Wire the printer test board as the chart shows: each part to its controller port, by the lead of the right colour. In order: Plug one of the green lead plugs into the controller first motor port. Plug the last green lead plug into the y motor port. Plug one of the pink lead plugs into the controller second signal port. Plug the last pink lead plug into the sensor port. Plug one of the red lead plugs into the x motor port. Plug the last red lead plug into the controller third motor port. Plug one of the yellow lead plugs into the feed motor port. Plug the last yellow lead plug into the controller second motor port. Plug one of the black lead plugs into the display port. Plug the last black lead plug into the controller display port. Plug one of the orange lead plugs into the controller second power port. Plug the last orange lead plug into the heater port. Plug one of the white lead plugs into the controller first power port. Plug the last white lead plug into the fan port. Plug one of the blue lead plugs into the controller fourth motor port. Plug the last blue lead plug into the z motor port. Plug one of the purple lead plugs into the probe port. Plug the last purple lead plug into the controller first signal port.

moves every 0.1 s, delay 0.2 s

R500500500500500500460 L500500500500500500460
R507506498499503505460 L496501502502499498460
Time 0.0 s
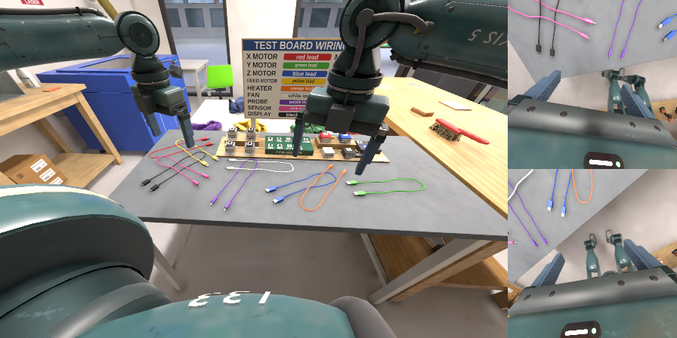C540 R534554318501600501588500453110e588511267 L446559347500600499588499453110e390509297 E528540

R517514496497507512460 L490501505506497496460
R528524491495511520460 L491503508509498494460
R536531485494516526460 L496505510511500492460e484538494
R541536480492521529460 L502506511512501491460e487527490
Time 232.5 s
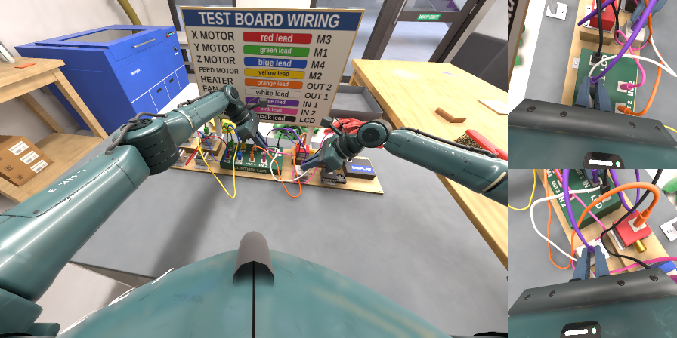C547 R539603351444578528543499590010e618557279 L509603374558581489481500402011e450551312 E500547

R500502502499500499500
hold
R501501502 L500509503
R504493501499500500500 L496499503
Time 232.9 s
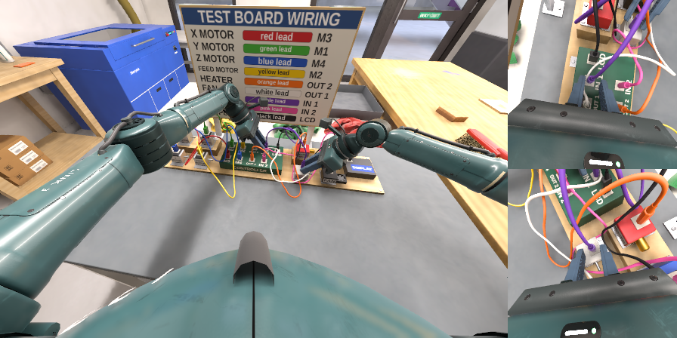C547 R539605350446580526543500590028e617557278 L508602372556581487480498402027e448551311 E500547

R508482499499500501500 L493486503
R510467496499500501500 L490467503
R511457494 L488456502
R511457493499500499500 L487456498500500501500
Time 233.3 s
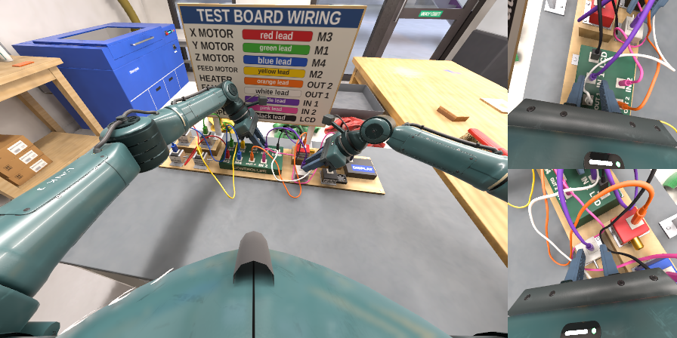C547 R542597349445580525543501590028e619554275 L505595372556582487481498402029e444548311 E500547

R509462492499500498540 L486461491500500502540e470478500
R508474487499500498540e507486492 L481473480501500502540e454486496
R507487482499499498540 L475485470501500502540e444496491
R509494478499500498540 L470493462500500502540e442500486
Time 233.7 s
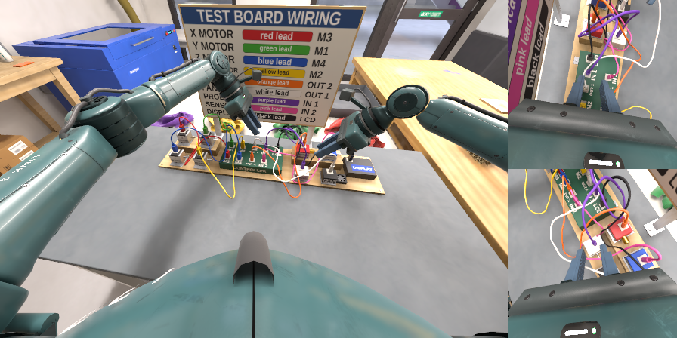C547 R546581345447581524543501590032e622547273 L500579370554583488481498402038e430539311 E500547

R511497475499500497540 L466496455500500502538e440498480
R512497473498500497535 L462496451500501502500e441497474
R512496473498500497500 L459496450500501503500
R514494476498499497500 L456494455500500503500
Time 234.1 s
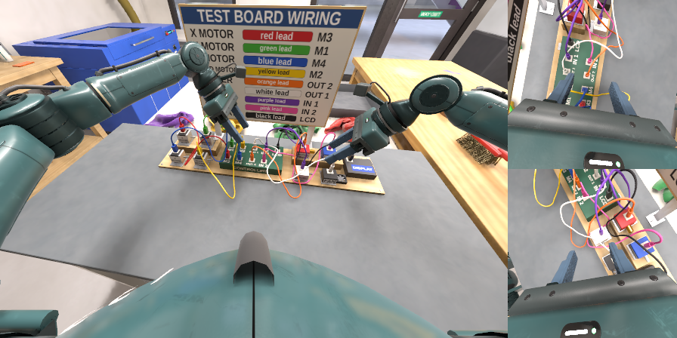C547 R550578335450583523543501590068e626544264 L486576352551586489481499402074e404538302 E500547

R518491478498499497500 L452491460500500503500
R519489479499500497500 L449488464500501503500
R519488480499500497500 L448487466500501503500e464492459
R519488480498500497500 L447487468499501503500
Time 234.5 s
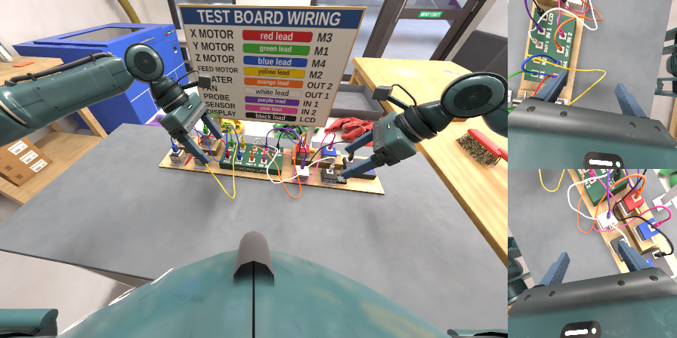C547 R557575325453586521543501590090e630541254 L466573333547588490481499402090e384537287 E500547

R519488480498500497500 L446486468499500503500
R519488481498500497500 L446486468500500504500
R519487481498500497500 L446486468500501504500
R517489482499499497500 L452488471500501503500
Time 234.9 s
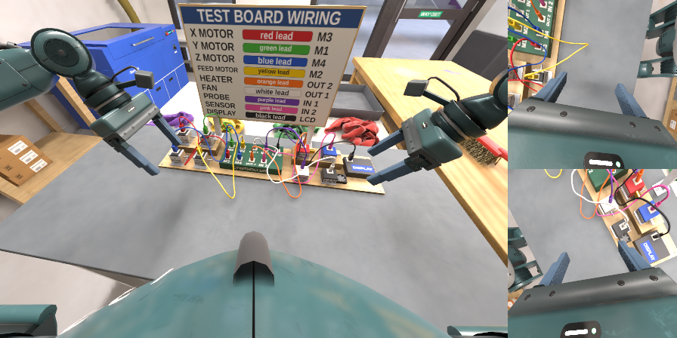C547 R566569316457588519543501590090e632538245 L443567318543590490481498402090e370535266 E500547

R513492486499499498500 L463491478500500502500
R508495492 L477494487
L490497495
hold
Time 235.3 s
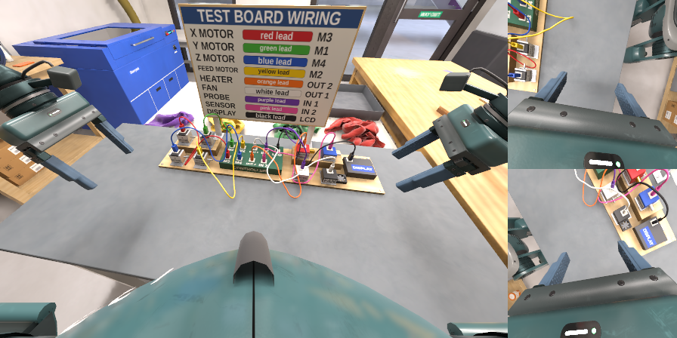C547 R573564309460590517542501591090e633536238 L424562307540591491481498402090e365535251 E500547

hold
hold
hold
hold
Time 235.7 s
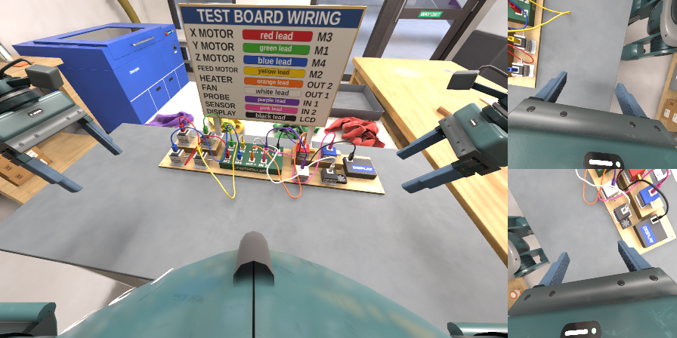C547 R573564309460590517542502591090e633536238 L423562306539591490481498402090e365535251 E500547

hold
hold
hold
hold
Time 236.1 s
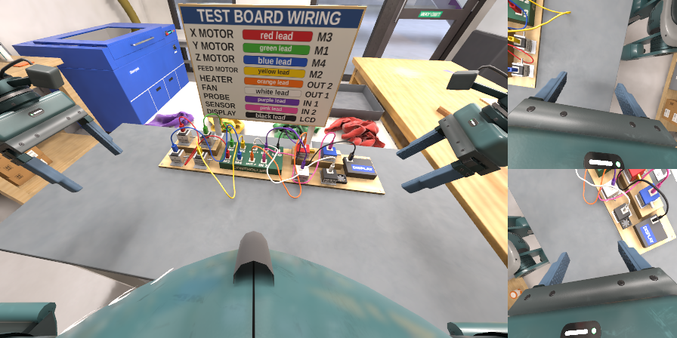C547 R573564309460590517542502591090e633536238 L423562306539591490481498402090e365535251 E500547

hold
hold
hold
hold
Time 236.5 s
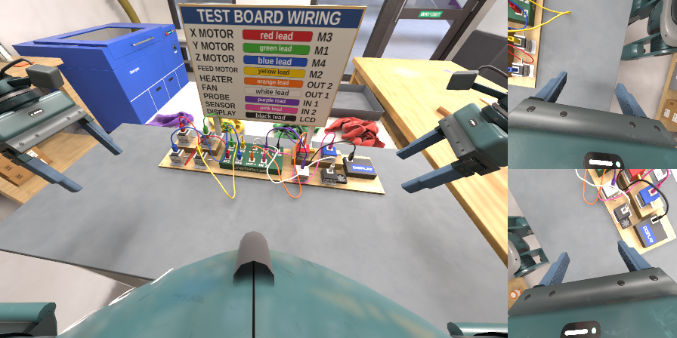C547 R573564309460590517542502591090e633536238 L423562306539591490481498402090e365535251 E500547

done
